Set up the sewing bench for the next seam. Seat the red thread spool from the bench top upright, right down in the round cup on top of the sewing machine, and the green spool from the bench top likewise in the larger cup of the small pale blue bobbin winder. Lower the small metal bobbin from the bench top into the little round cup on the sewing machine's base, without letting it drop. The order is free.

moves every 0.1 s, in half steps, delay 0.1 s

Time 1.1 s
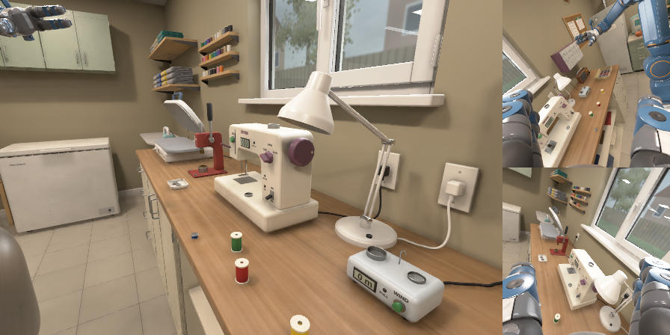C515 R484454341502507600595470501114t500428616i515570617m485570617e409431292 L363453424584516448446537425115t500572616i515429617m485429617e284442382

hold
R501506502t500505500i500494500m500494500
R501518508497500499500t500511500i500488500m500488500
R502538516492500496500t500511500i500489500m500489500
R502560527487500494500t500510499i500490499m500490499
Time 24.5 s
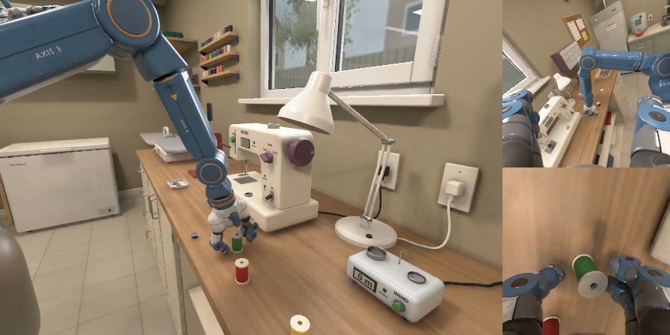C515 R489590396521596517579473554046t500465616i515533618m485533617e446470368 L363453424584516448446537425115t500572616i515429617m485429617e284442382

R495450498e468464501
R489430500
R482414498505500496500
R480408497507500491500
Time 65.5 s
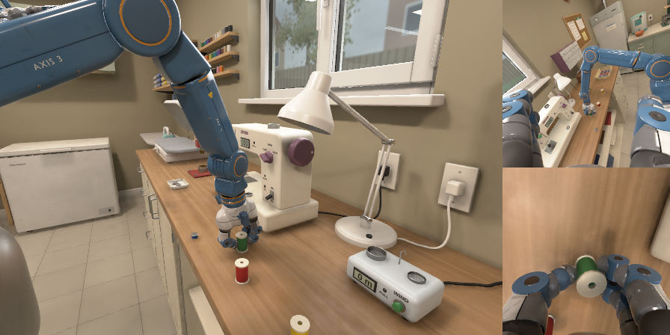C515 R492589396510598518582481555020t500479615i515521617m484521617e460473351 L363453424584516448446537425115t500572616i515429617m485429617e284442382

Rt500498500i500502500m500502500
Rt500498500i499502499m500502500
Rt500497500i499503500m501503500
Rt500491501i499509500m501510500
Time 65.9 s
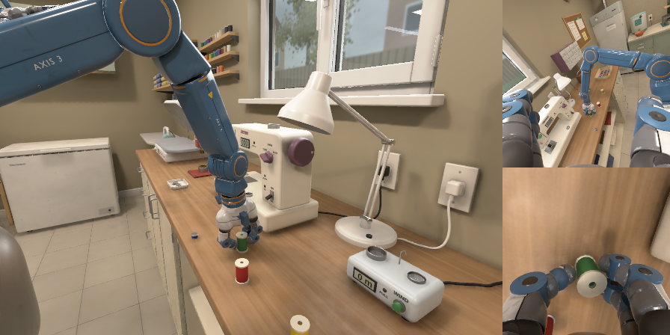C515 R492589396510598518582481555024t500477615i516523617m483523617e460473351 L363453424584516448446537425115t500572616i515429617m485429617e284442382

Rt500490501i500510500
Ri500508500
Rt500495500
Rt500497500
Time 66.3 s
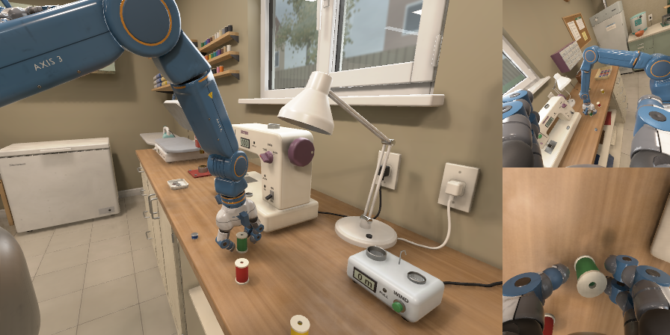C515 R492589396510598518582481555040t500468616i515531617m484531617e460473351 L363453424584516448446537425115t500572616i515429617m485429617e284442382

hold
hold
hold
R501486497
R503474497
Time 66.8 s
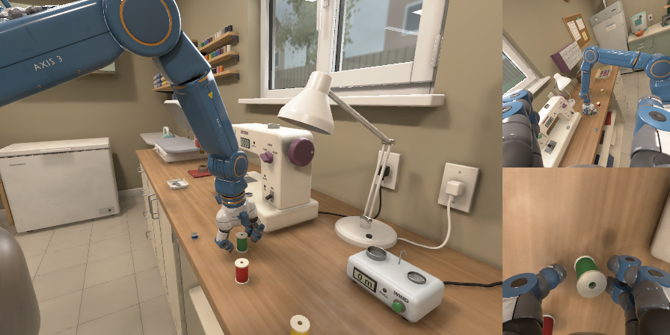C515 R492589396510598518582481555045t500465616i515533617m484533617e460473351 L363453424584516448446537425115t500572616i515429617m485429617e284442382

R502472495501502502500
R504474492503508503500
R505476490510522503500
R508476488515538505500
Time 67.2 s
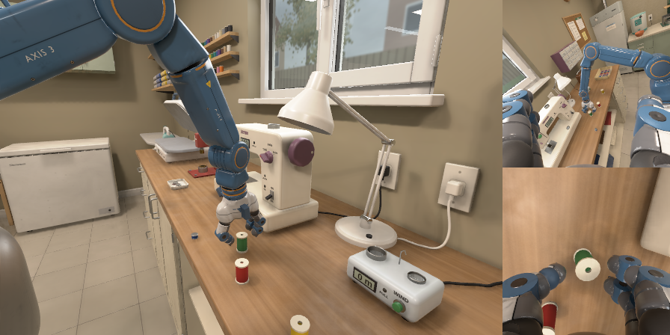C515 R493583395510598520584481550045t500465616i515533617m484533617e459469348 L363453424584516448446537425115t500572616i515429617m485429617e284442382

R508476486520552508500
R508474486525562510500
R507474485525564510500
R508476486525564510500
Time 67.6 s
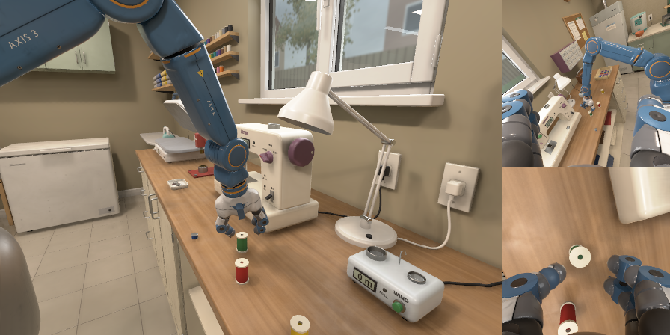C515 R494578392514594530598482509045t500465616i515533617m484533617e458464342 L363453424584516448446537425115t500572616i515429617m485429617e284442382

R505476490527566509500
R502476495527566509500
R496478501525564510500
R491480510525564510500
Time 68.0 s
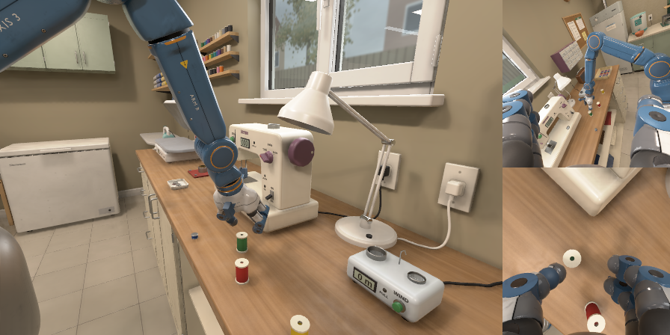C515 R495573390525589539591492458045t500465616i515533617m484533617e457459337 L363453424584516448446537425115t500572616i515429617m485429617e284442382

R487490518527564509500
R486502520527564509500
R487514518525560510500
R490520512521552509500
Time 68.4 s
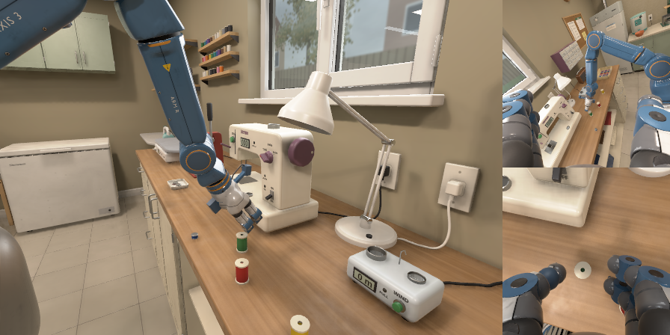C515 R492572395540583540556513418045t500465616i515533617m484533617e455459340 L363453424584516448446537425115t500572616i515429617m485429617e284442382

R494520507515540507500
R495518504511528502500
R496516501507516502500
R498514501503506501500
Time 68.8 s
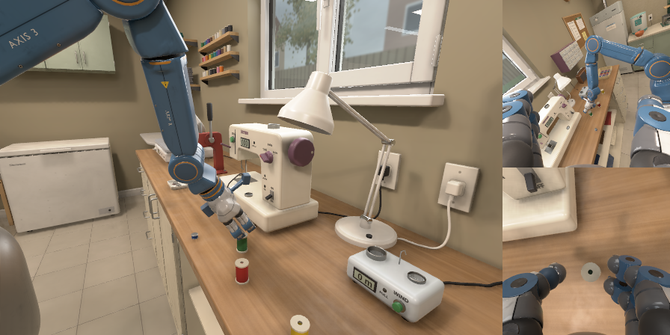C515 R491576396546580538536522409045t500465616i515533617m484533617e457462342 L363453424584516448446537425115t500572616i515429617m485429617e284442382

hold
R500502500
hold
hold
R500506500t500505500i500495500m501496500
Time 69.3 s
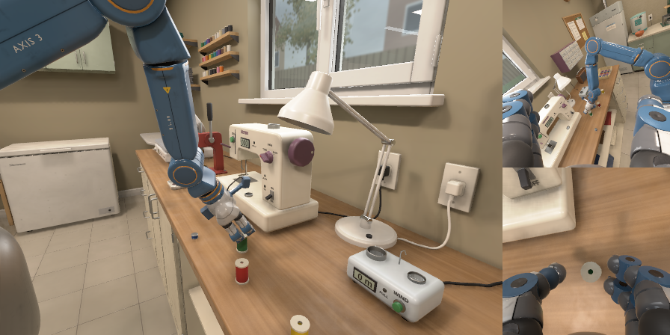C515 R491578396546580537534522409045t500465616i515533617m484533617e458464343 L363453424584516448446537425115t500572616i515429617m485429617e284442382

R500514500
R497524499
R497532499t500505500i500495500m500496500
R500534500t500505500i500495500m500496500
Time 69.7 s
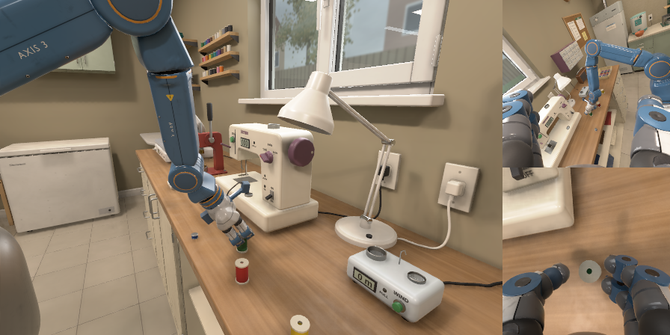C515 R491582396546580537535522409037t500470616i515529617m485530617e460467343 L363453424584516448446537425115t500572616i515429617m485429617e284442382

R500532500i500495500
R499524498t500505500i500495500m500496500
R499514498t500505500i500495500m500496500
R500506500t500505500i500495500m500496500
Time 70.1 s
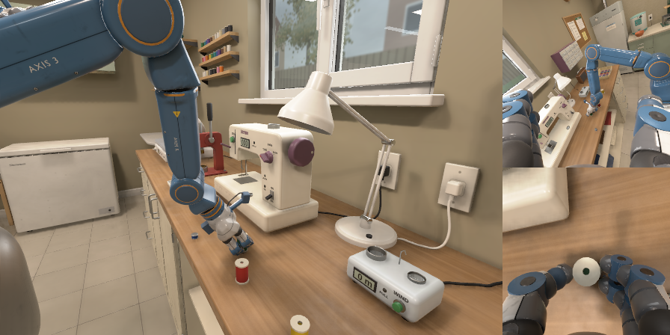C515 R491588396546581537535522409027t500475616i515524617m485526617e463473345 L363453424584516448446537425115t500572616i515429617m485429617e284442382

Rt500499500i499500500m500496500
Ri499500500m500496501
Rt500501499i499498499m500499500
R500498500t500505498i500496498
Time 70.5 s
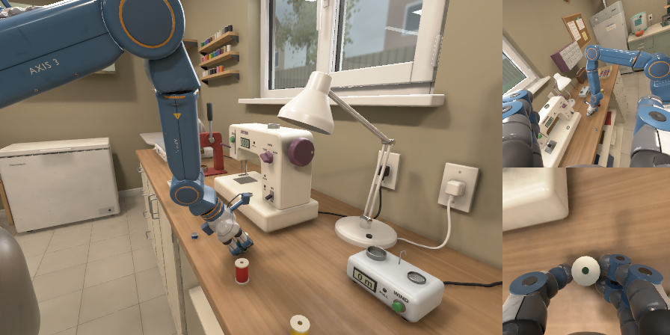C515 R491588396546580537535522409025t500475616i516523618m485522618e463473345 L363453424584516448446537425115t500572616i515429617m485429617e284442382

R501488502t500508497i500494498m500498498
R504474505
R518454508500504500500t500505498m500497498
R537444508501506497500
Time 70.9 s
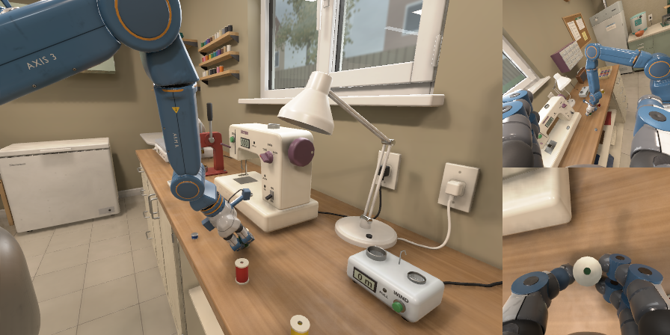C515 R492585397546581537534522409022t500478615i516523618m485522617e462471345 L363453424584516448446537425115t500572616i515429617m485429617e284442382

R563444502501510497500t500504499i499493497
R582452491501512497500
R594462482502514495500
R599472474502516495500
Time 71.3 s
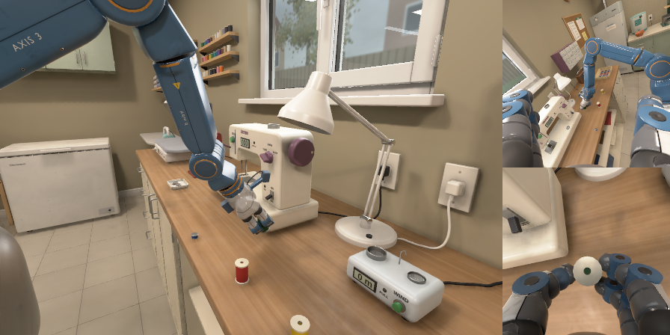C515 R506573396551579534528523407022t500478615i517523618m485521616e458464344 L363453424584516448446537425115t500572616i515429617m485429617e284442382

R599478467502516495500
R597482464502516495500
R597486457502518495500
R596486455502518495500
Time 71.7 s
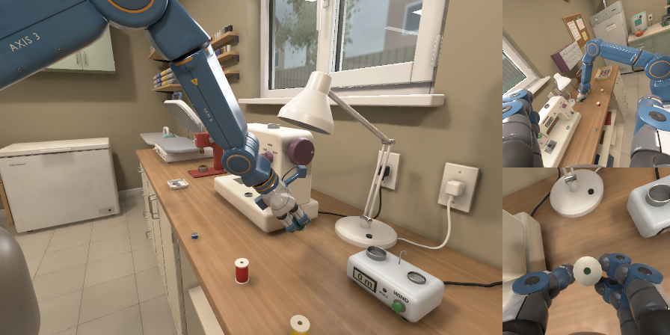C515 R528569389558577529516523404021t500478616i517523618m485521616e459466343 L363453424584516448446537425115t500572616i515429617m485429617e284442382

R594488454502516495500i498493497m501499500
R593490450502514495500
R589492447503514497500t500505498i497492497
R585494447503512497500i497491496m501498499
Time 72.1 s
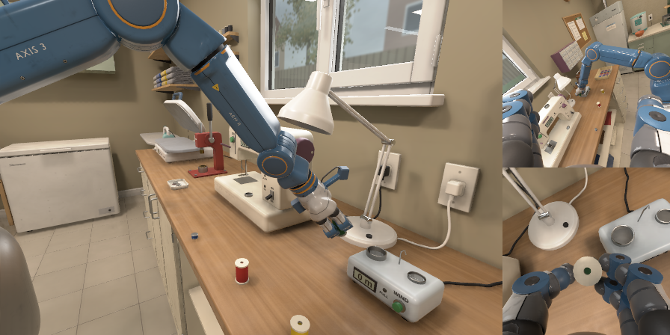C515 R551567377563574522504525403021t500478615i517523618m485521616e464474344 L363453424584516448446537425115t500572616i515429617m485429617e284442382

R571498454501508497500t500506497
R554504463499506498500m501497499
R531510475
R512512487
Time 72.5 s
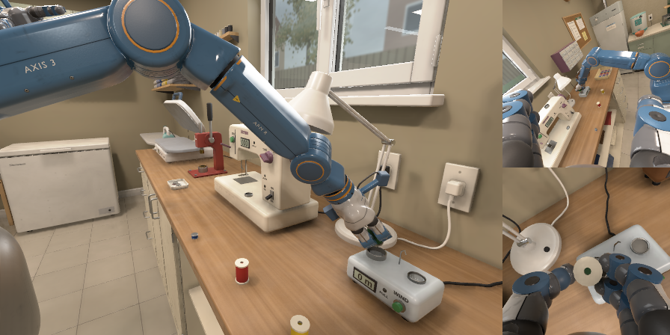C515 R563567369565573519500525403021t500478615i517523618m485521616e466480344 L363453424584516448446537425115t500572616i515429617m485429617e284442382

R504508494m502498499
hold
hold
hold
hold
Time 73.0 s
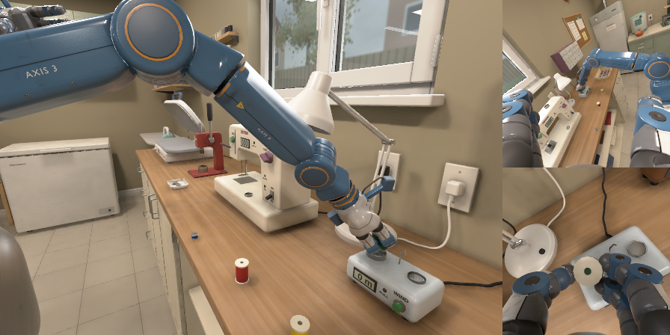C515 R564569368565573519500525403021t500478615i517523618m485521616e468483343 L363453424584516448446537425115t500572616i515429617m485429617e284442382

R499500503493500509500
R498498505485500516500e480522561
R497494510490500512500i496490495
R498498501495502504500
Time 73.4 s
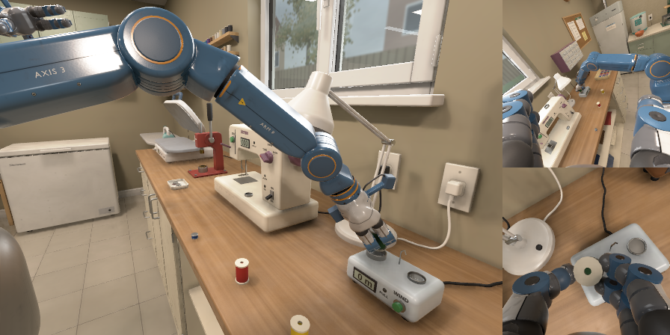C515 R564569369560579515499519402021t500479615i517523618m485521616e466485350 L363453424584516448446537425115t500572616i515429617m485429617e284442382

hold
hold
hold
hold
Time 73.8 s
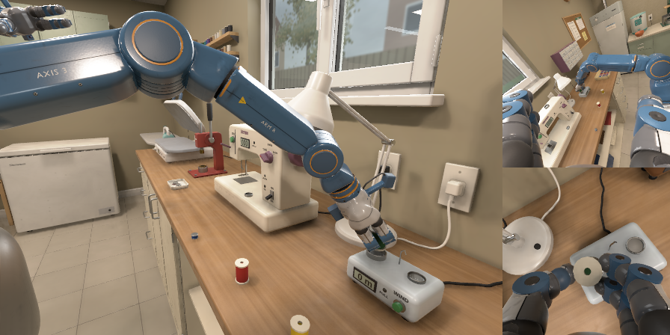C515 R563569369559579513498518402021t500478615i517523618m485521616e465486352 L363453423584516448446537425115t500572616i515429617m485429617e284442382

R499504498
R500506496
R501508497
R500508500
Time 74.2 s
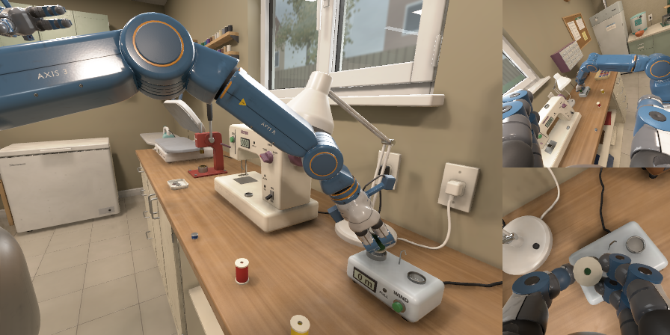C515 R564570368559579513498518402021t500478615i517523618m485521616e465487352 L363453424584516448446537425115t500572616i515429617m485429617e284442382

R496506500
R495504498501500502500
R497500499500500504500
R498502501498500507500
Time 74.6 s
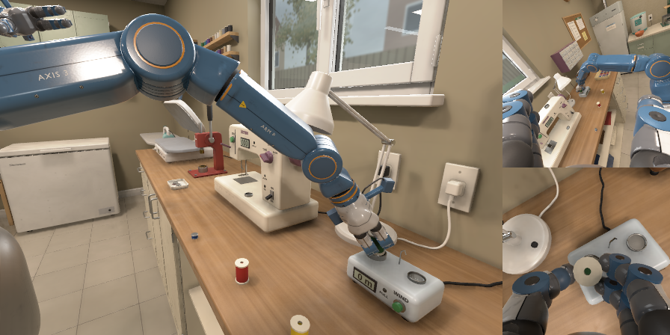C515 R563571368558580513498518402021t500478615i517523618m485521616e466487352 L363453424584516448446537425115t500572616i515429617m485429617e284442382

R503502501496500512500
R506504500495500515500
R509506501496500517500
R507506502496500517500
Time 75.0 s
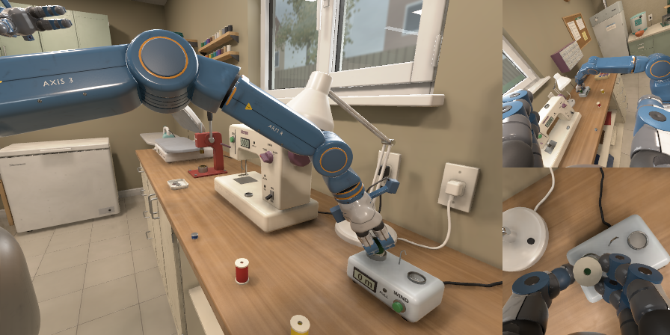C515 R564572369551585511496515401021t500478615i517523617m485521616e466492353 L363453424584516448446537425115t500572616i515429617m485429617e284442382

R503502501497500510500
R502500499499500503500t500504498i495491496m502499500
hold
Rm502500500
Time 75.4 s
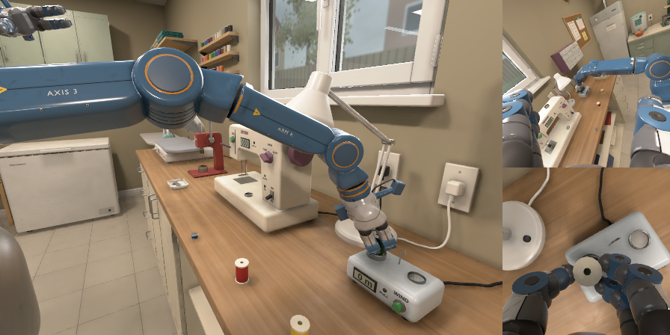C515 R565572369545589509495513401021t500478615i516523618m485521616e468498352 L363453424584516448446537425115t500572616i515429617m485429617e284442382

Rt500504499i498493497
Rt500501500i499498499m501500500
Rt500499500i500501500m499500500
Ri500501500m500501500
